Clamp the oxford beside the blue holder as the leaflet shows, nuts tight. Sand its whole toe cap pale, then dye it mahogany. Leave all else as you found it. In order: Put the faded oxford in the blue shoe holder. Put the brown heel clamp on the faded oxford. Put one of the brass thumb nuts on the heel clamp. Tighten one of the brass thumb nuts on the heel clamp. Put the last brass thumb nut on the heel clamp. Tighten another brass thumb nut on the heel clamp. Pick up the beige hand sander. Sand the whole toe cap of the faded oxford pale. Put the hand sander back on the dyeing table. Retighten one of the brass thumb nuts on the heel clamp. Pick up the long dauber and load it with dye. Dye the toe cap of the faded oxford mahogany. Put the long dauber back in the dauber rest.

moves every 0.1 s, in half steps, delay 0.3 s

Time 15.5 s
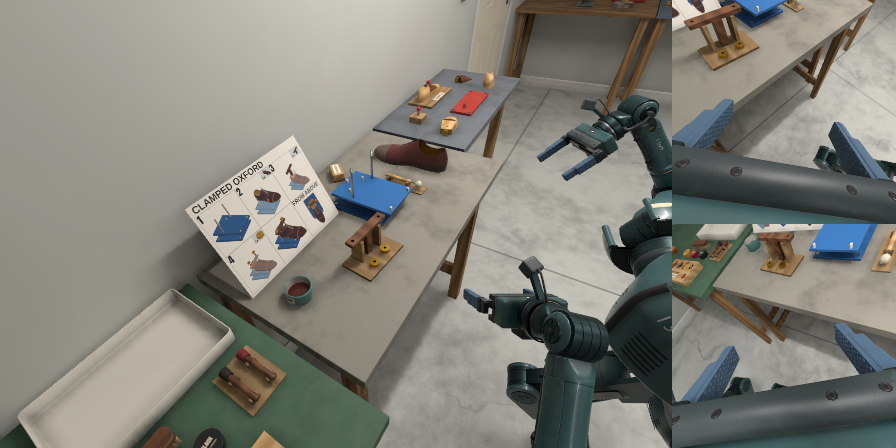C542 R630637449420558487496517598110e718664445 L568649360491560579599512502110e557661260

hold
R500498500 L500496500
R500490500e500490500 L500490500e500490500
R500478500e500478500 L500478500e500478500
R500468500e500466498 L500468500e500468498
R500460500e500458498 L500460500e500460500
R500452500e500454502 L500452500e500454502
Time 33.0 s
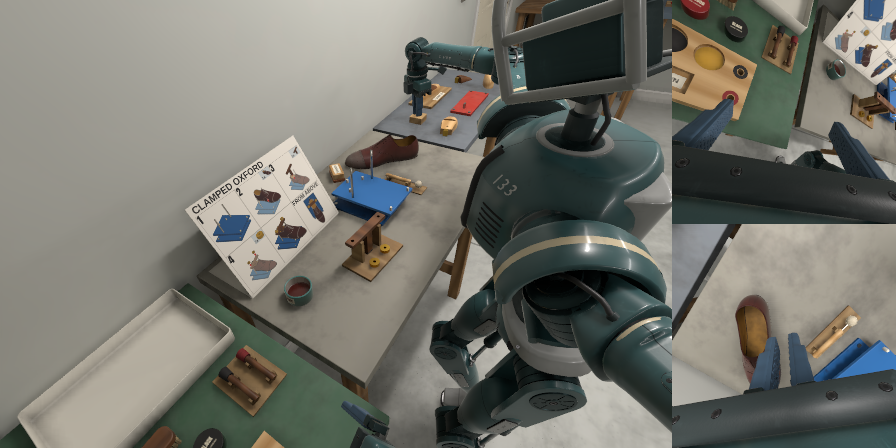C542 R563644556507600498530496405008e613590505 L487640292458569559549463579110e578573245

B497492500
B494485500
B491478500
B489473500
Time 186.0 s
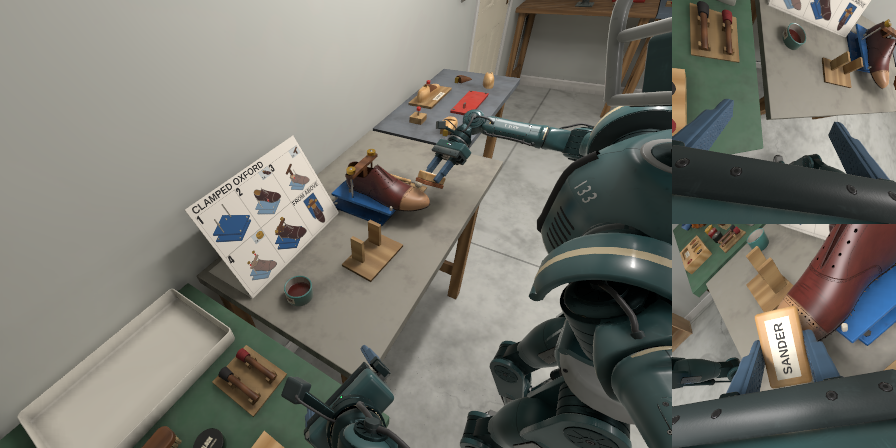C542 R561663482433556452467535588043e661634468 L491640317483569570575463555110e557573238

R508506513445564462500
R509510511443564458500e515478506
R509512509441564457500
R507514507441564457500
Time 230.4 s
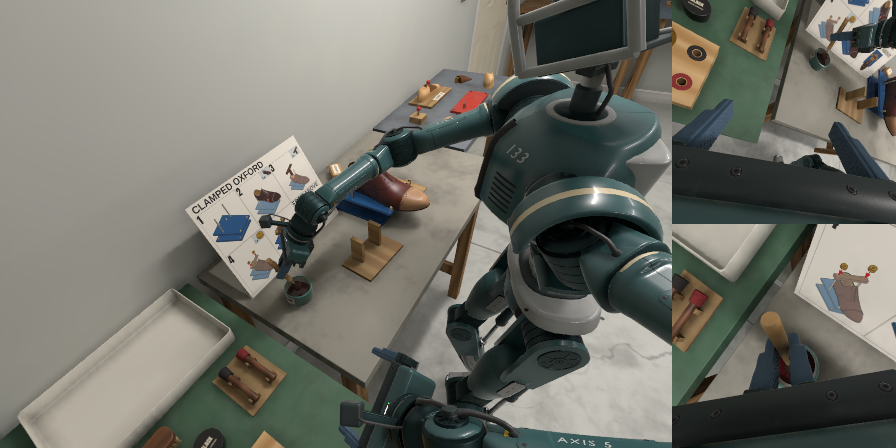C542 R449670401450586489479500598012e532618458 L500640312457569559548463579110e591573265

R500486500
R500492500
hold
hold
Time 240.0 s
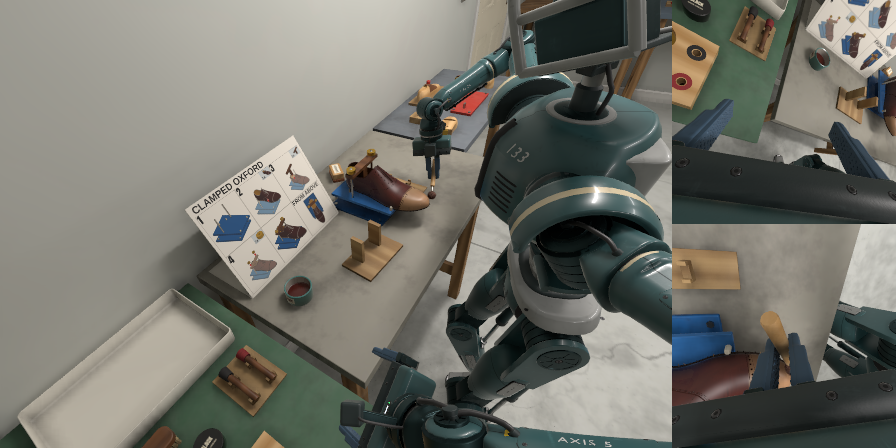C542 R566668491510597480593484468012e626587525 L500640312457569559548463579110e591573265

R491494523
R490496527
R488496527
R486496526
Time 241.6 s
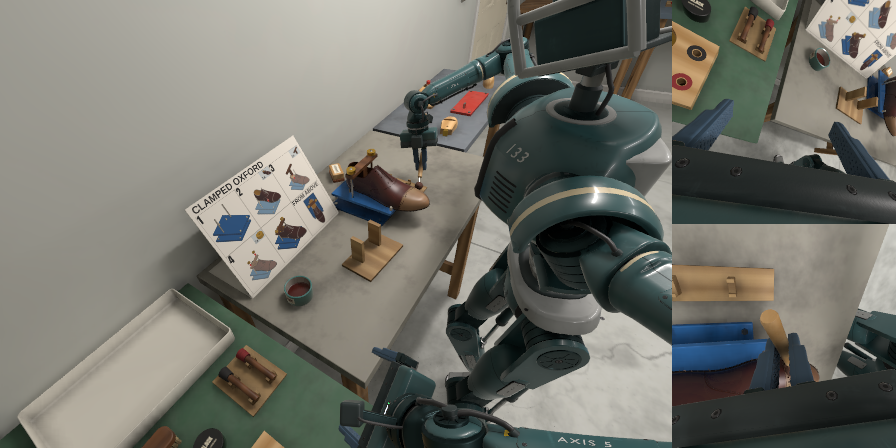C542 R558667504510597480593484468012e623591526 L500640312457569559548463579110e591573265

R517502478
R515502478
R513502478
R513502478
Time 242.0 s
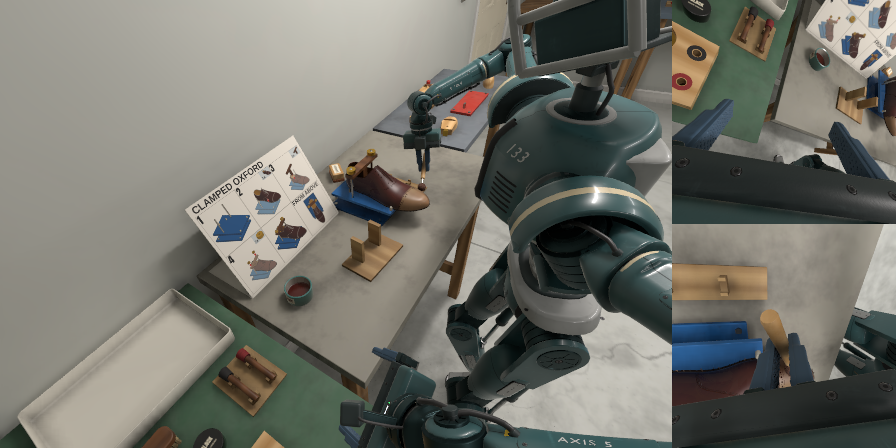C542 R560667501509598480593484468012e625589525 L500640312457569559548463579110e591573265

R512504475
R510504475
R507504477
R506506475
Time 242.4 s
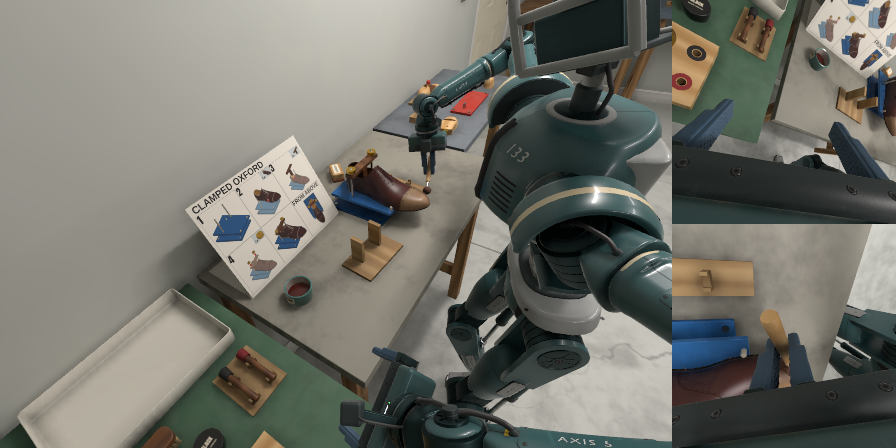C542 R564667496510597480593484468012e626587525 L500640312457569559548463579110e591573265

R506508475
R503506480
R498502498
R494496513
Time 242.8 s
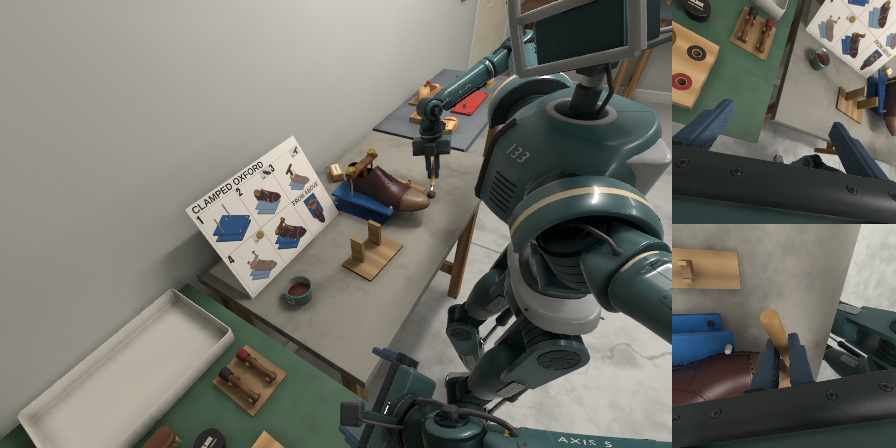C542 R566668491510597480593484468012e626587525 L500640312457569559548463579110e591573265

R490494525
R490496527
R488498525
R486498524
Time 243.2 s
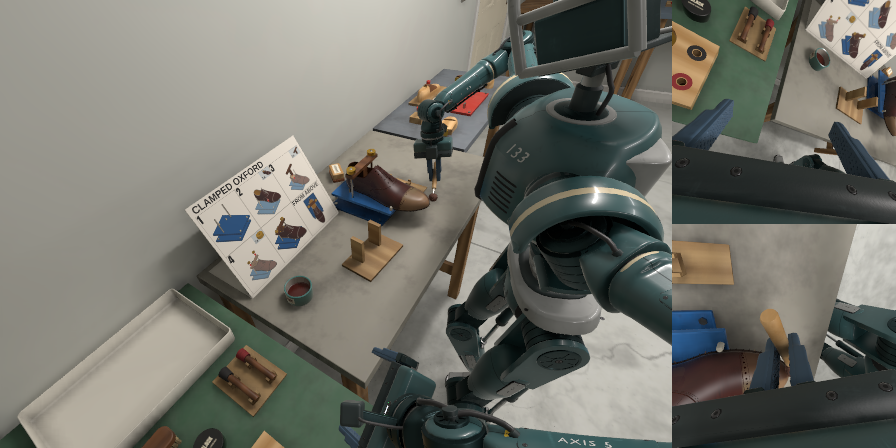C542 R566668490510597479593484468012e626587525 L500640312457569559548463579110e591573265

R484498524
R484498524
R483500524
R483500522
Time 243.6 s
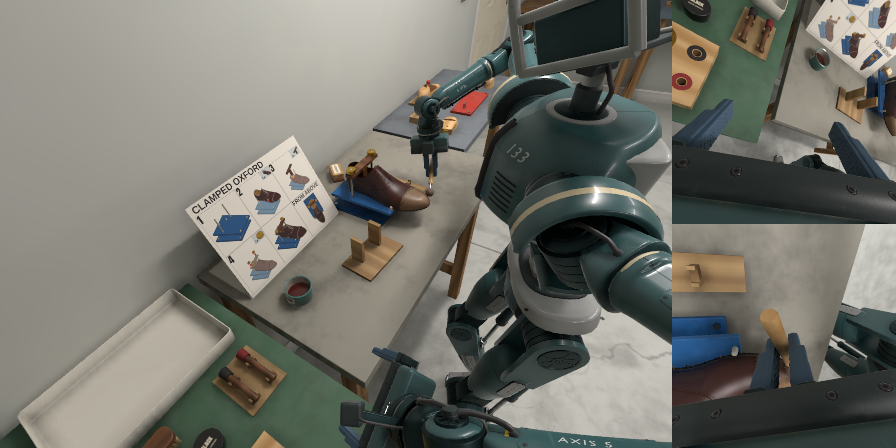C542 R564668495510597479593483468012e626587525 L500640312457569559548463579110e591573265

R483498520
R483498520
R481500520
R481500518
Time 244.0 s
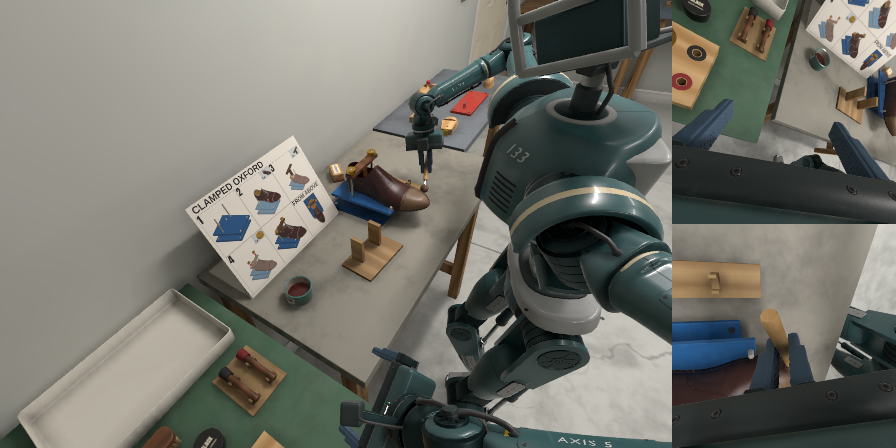C542 R561667500510597480593484468012e625588525 L500640312457569559548463579110e591573265

R488500510
hold
hold
R507502493506502499500
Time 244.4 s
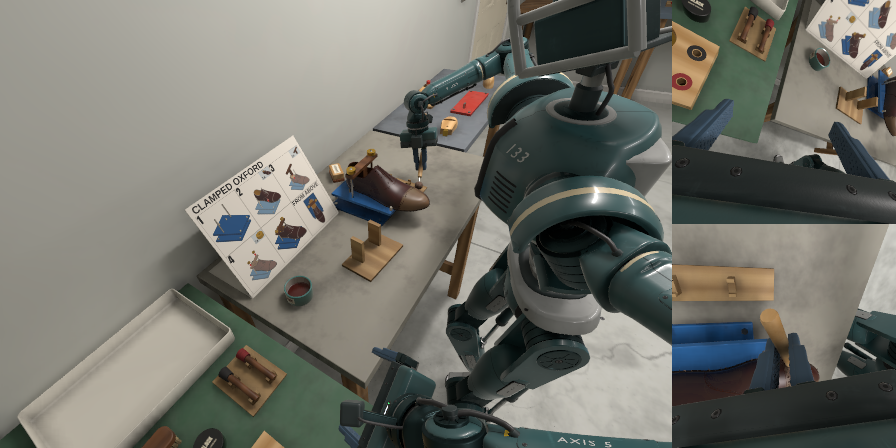C542 R557667504510597480593484468012e622591526 L500640312457569559548463579110e591573265

R516502486511500495500
R519502480508500497500
R517502478
R517504478
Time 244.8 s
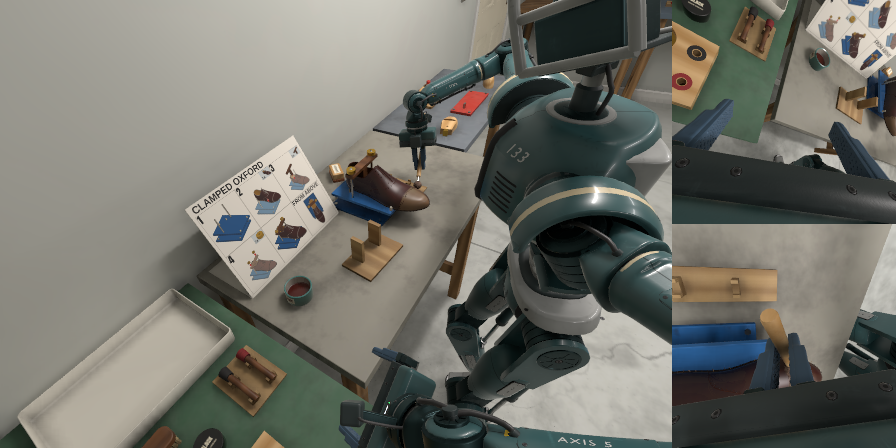C542 R558667504510598483593484467012e623591526 L500640312457569559548463579110e591573265

R516504476
R513502478
R512502475
R512502475
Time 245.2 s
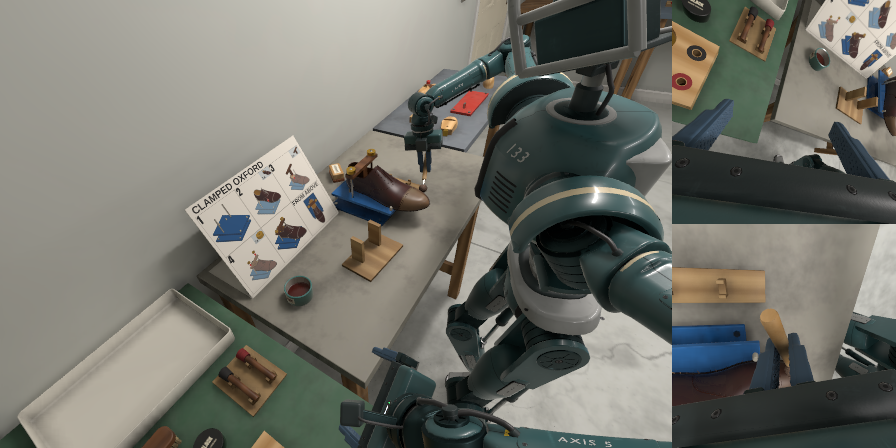C542 R561667500511598485593485467012e624589526 L500640312457569559548463579110e591573265

R510504473
R508504475
R506504475
R504506474
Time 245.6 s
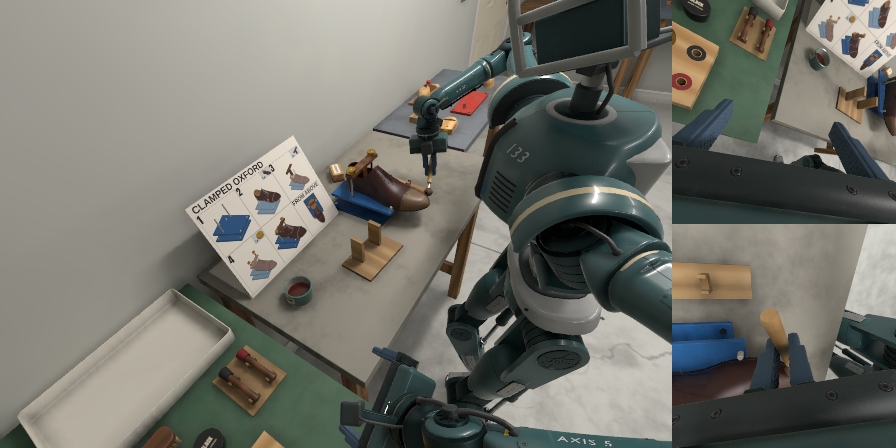C542 R564668495512598485593484467012e625588525 L500639312457569559548463579110e591573265

R501506478
R497502495
R494498513
R491494523
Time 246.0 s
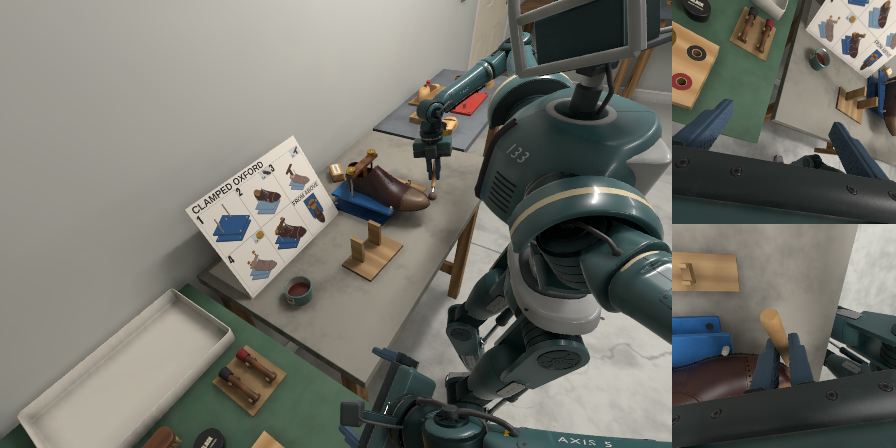C542 R567669490512598485593484467012e624589526 L500640312457569559548463579110e591573265

R488494525
R486496526
R484498526
R484498524
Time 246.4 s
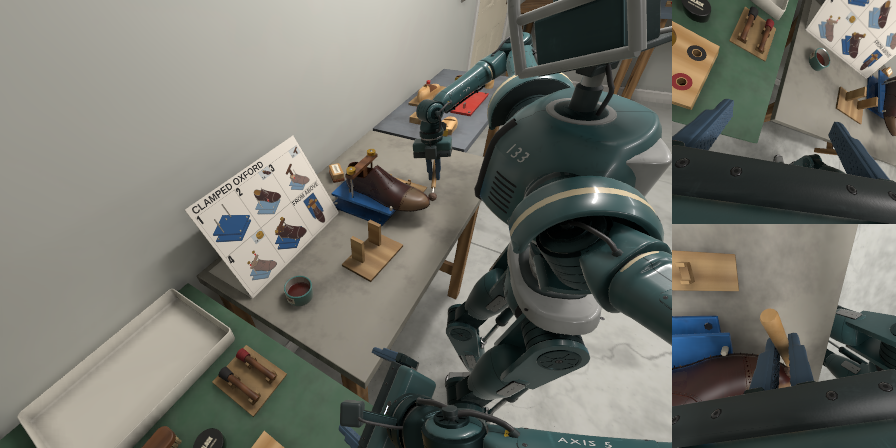C542 R566668491512598485593484467012e625588525 L500640312457569559548463579110e591573265

R483498524
R481498524
R483498522
R481498522
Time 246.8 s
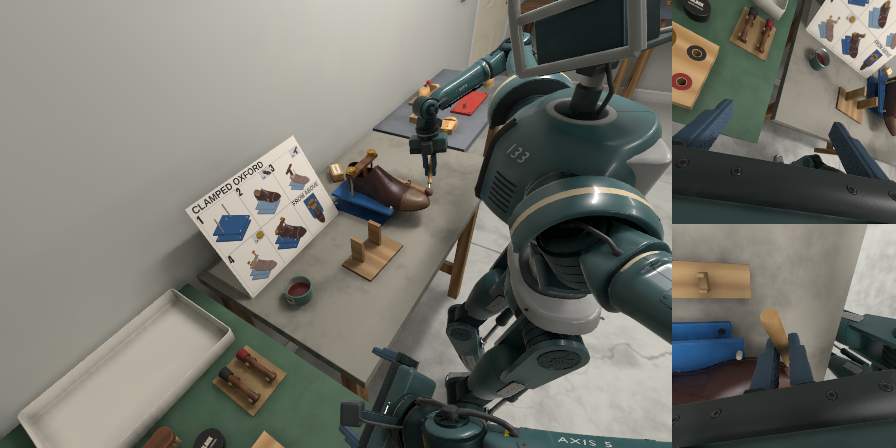C542 R564668496512598485593483468012e624588525 L500640312457569559548463579110e591573265

R481498520
R479500519
R482500516
R495500503
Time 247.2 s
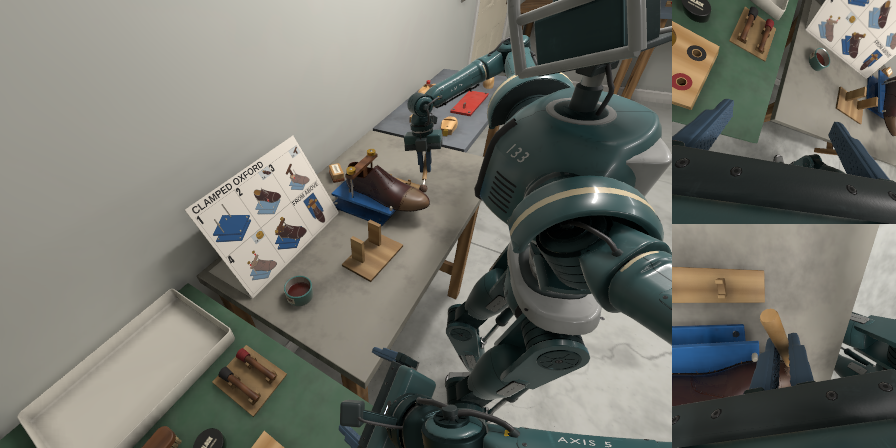C542 R560667501512598485593484467012e623590526 L500640312457569559548463579110e591573265

R510502489
R517502480
R517502478
R515502478
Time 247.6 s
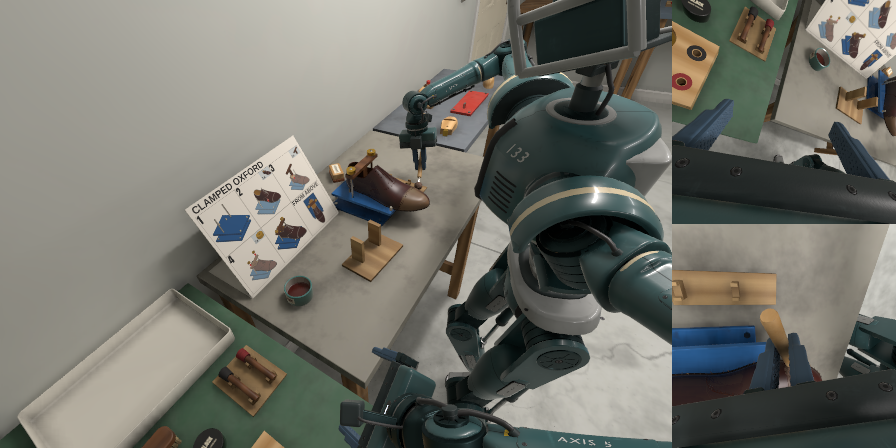C542 R558667504512598485593484467012e622592526 L500640312457569559548463579110e591573265

R516504476
R514504476
R514504476
R512504473
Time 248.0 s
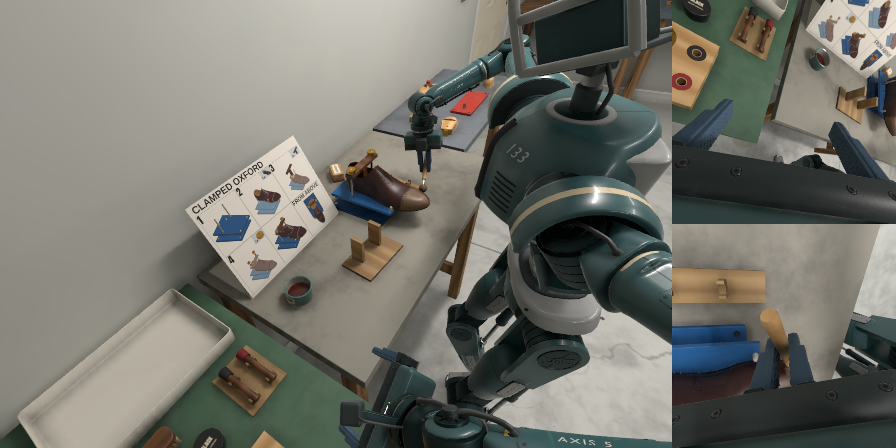C542 R561667500511598485593485467012e624589526 L500640312457569559548463579110e591573265

R510504471
R508504473
R506504475
R502506474
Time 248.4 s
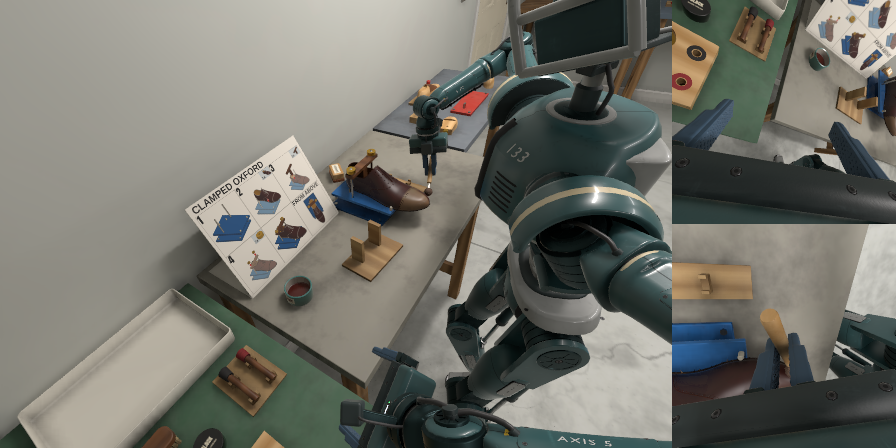C542 R564668495512598486593484467012e625588525 L500640312457569559548463579110e591573265

R501506478
R497502495
R492496513
R491494523
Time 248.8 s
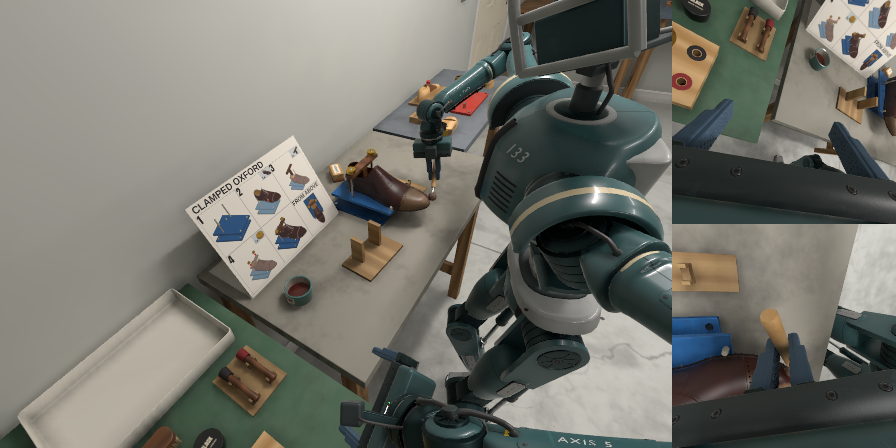C542 R566669490512598485593484467012e624588526 L500640312457569559548463579110e591573265

R488494525
R486496526
R484496526
R484498524
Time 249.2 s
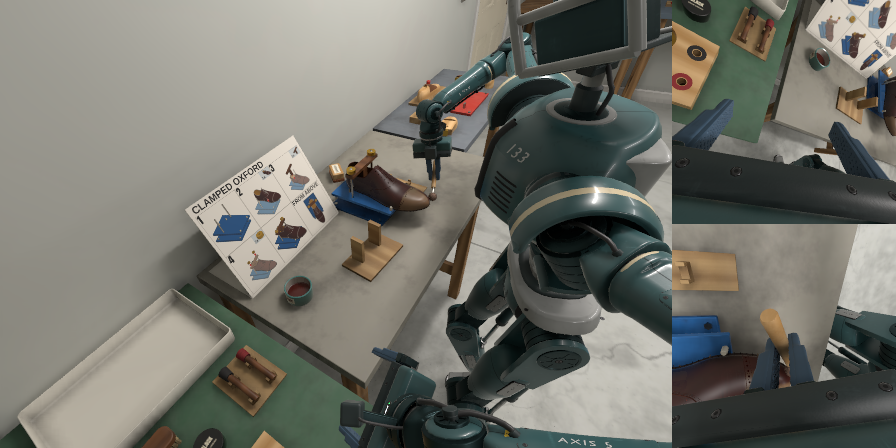C542 R566668491512598485593483468012e624588525 L500640312457569559548463579110e591573265

R483498524
R481498524
R481498522
R481498522
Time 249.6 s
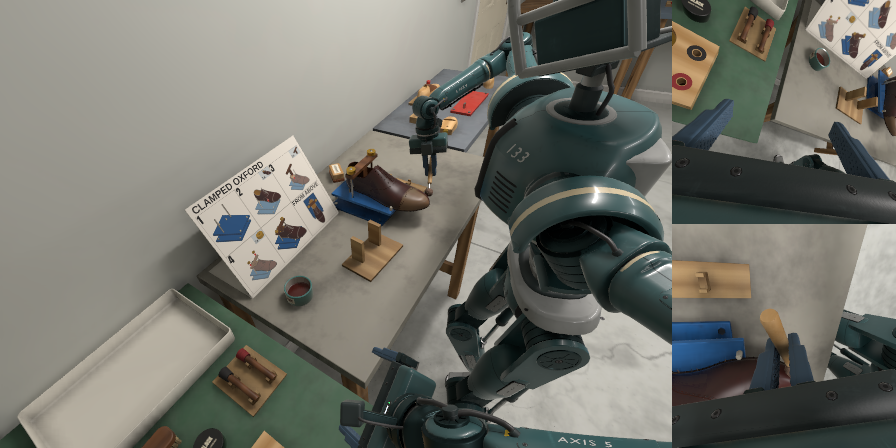C542 R564668496512598485593483468012e624588525 L500640312457569559548463579110e591573265

R481500522
R479500521
R479500517
R486500510
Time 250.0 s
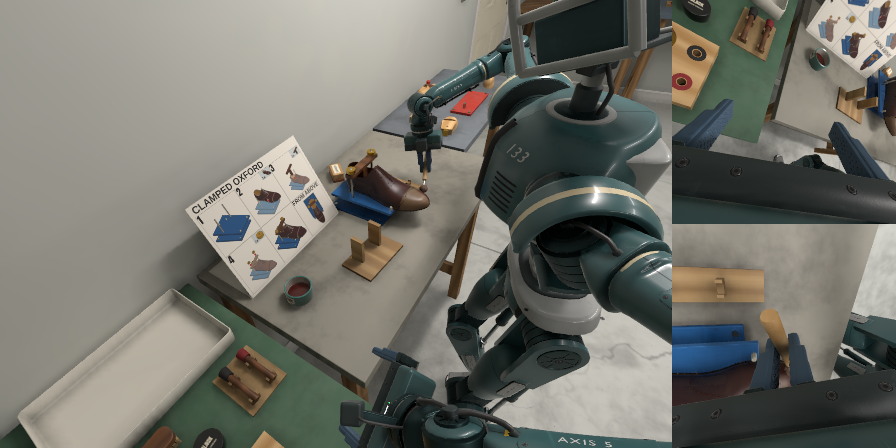C542 R560667501512598485593484467012e623590526 L500640312457569559548463579110e591573265

hold
hold
hold
R503496506
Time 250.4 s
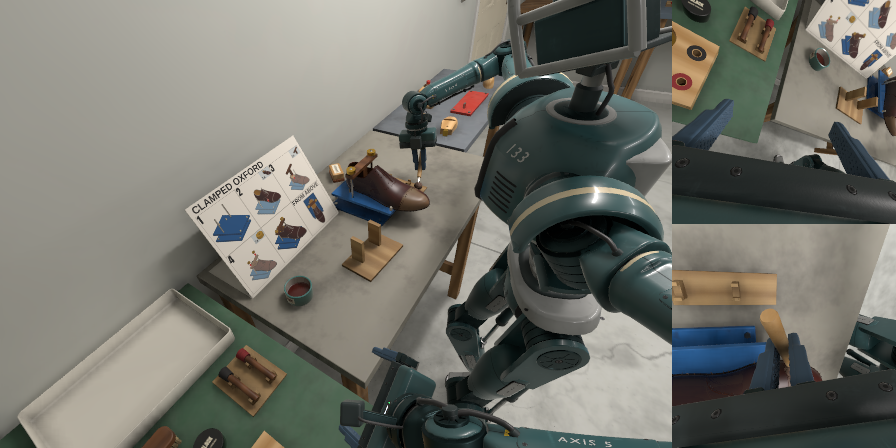C542 R557667504512598485593484467012e621592526 L500640312457569559548463579110e591573265

R508494513500500502500
R507494519493486509500
R499498520484470516500
R490500517479460523500e517488494
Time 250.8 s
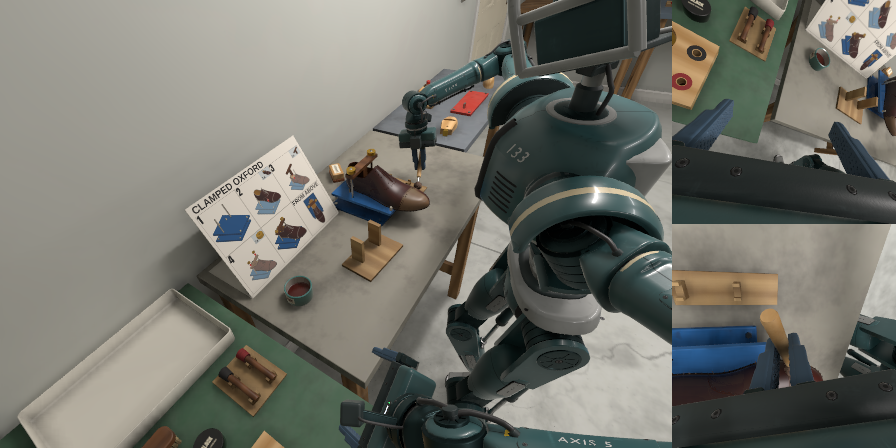C542 R557667505511598485593484467012e622592526 L500640312457569559548463579110e591573265

R482502510478454529500e515498496
R475500505479448535500e510498497
R472496500478444541500
R471494494479442548500
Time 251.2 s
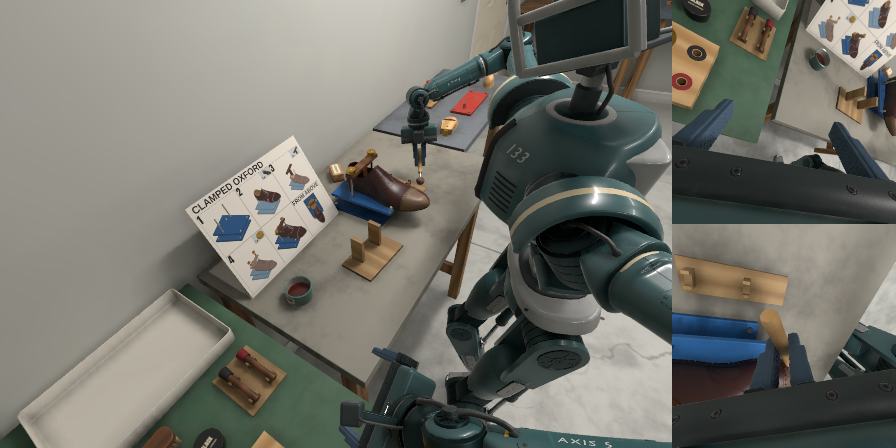C542 R557666509505597476599492486012e625588525 L500640312457569559548463579110e591573265

R467488489480440554500
R468482483484440558500
R469474477487440565500
R473468474490442571500
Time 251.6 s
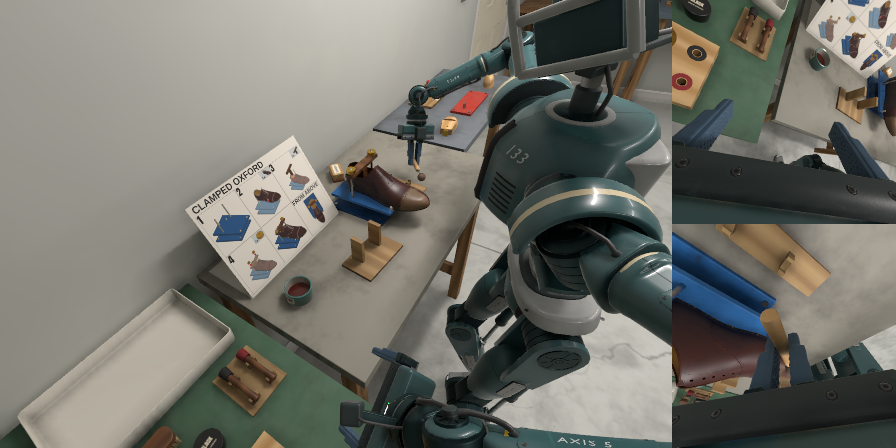C542 R551666509489591459594523526012e627587525 L500640312457569559548463579110e591573265

R478464473491444576500
R486462472495450578500
R492460473499454581500
R500460472502458583500
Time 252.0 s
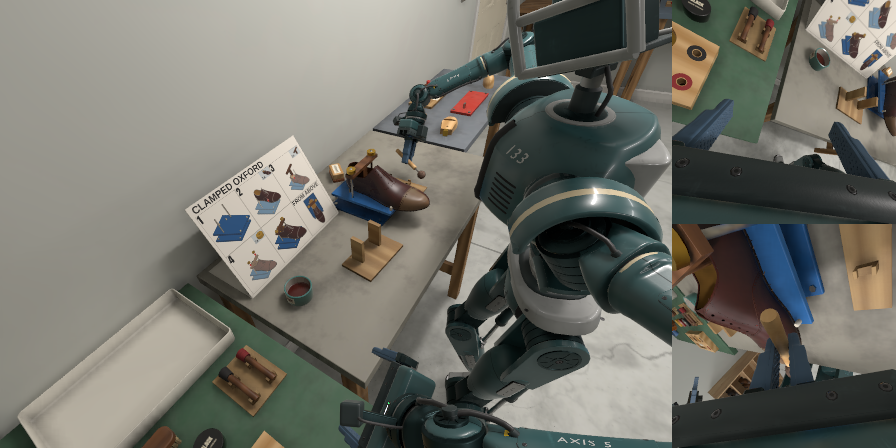C542 R545660504472576441554563555012e628588525 L500640312457569559548463579110e591573265

R508462473504466583500
R516468476508472584500e528504490
R521474477511476580500
R525480479511482578500
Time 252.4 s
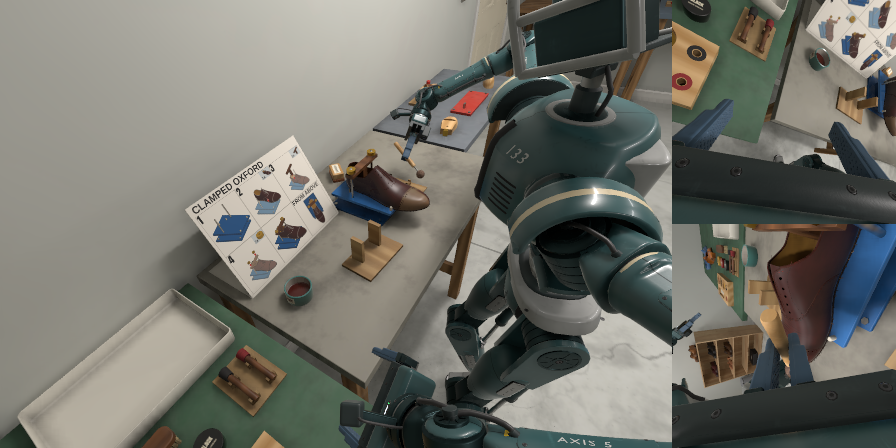C542 R543652498457553427489577563012e631587523 L500640312457569559548463579110e591573265

R527488482510488574500
R527496484511492568500
R524502485513496562500
R522508487512498556500
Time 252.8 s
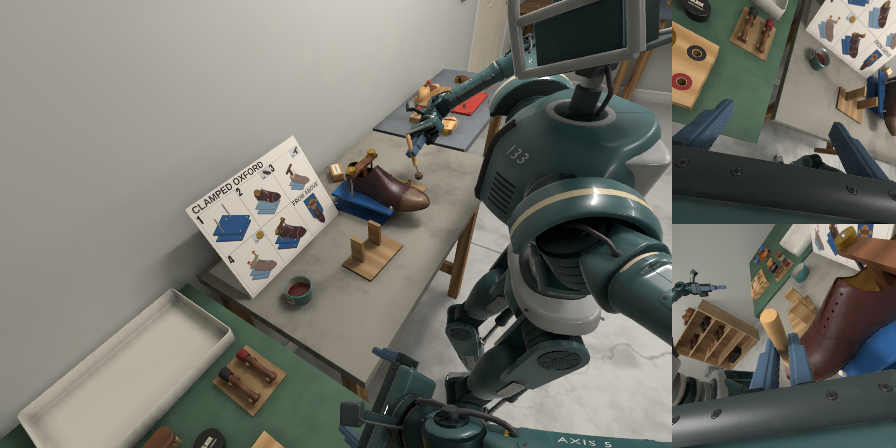C542 R547646493445528421438550560012e637587521 L500640312457569559548463579110e591573265

R520510489510500546500
R511506493504500527500
hold
R500502498
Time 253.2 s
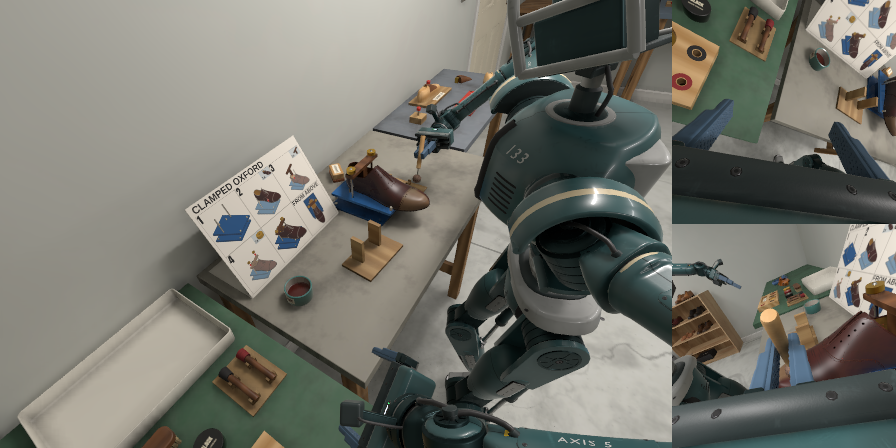C542 R553646490440507420421511560012e637590521 L500640312457569559548463579110e591573265

hold
R500502500
R498510498502500500500
R497516495
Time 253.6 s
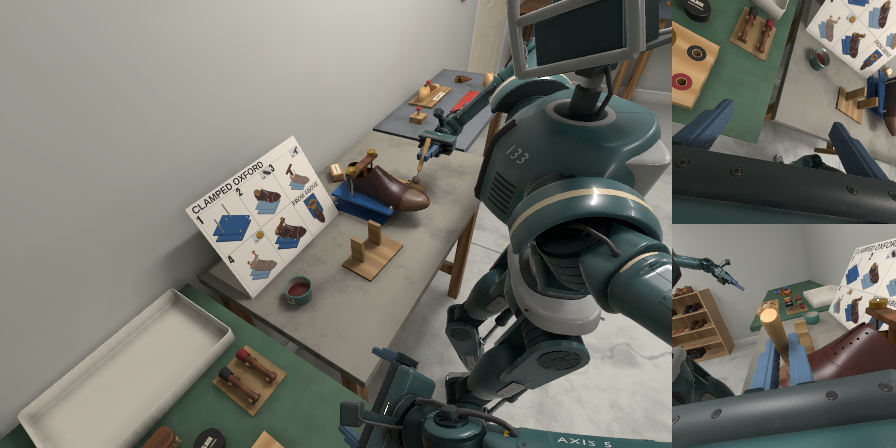C542 R554647489440501420420501560012e636591522 L500640312457569559548463579110e591573265

R496516497
R498512498
R501510496
R503508494
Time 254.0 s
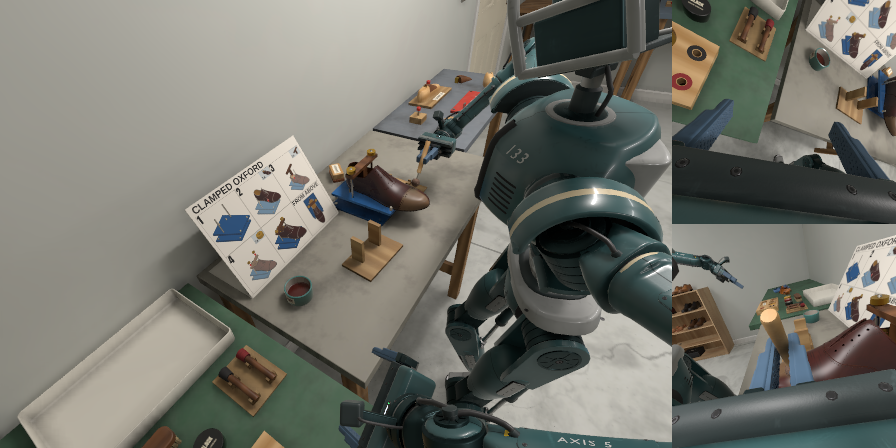C542 R554649488440502420420500560012e635592522 L500640312457569559548463579110e591573265

R507508491
R510508487500498498500
R512510484
R515510482
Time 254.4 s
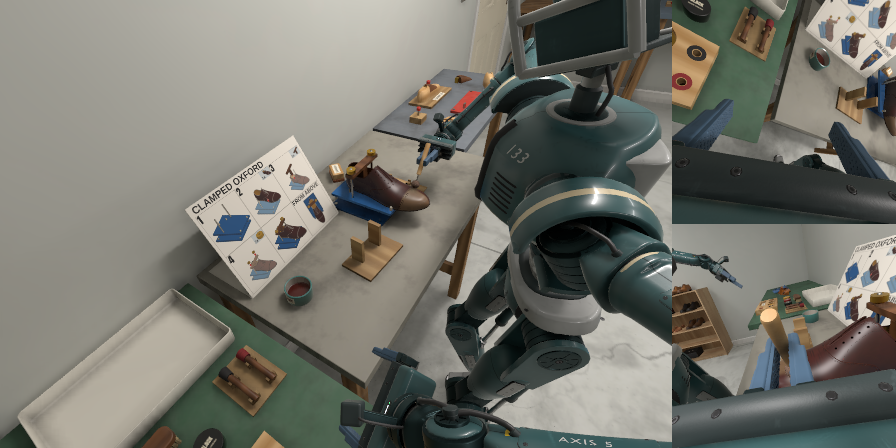C542 R554651488439501421421499561012e634592523 L500639312457569559548463579110e591573265

R515510482
R512510484
R505510491
R496508499
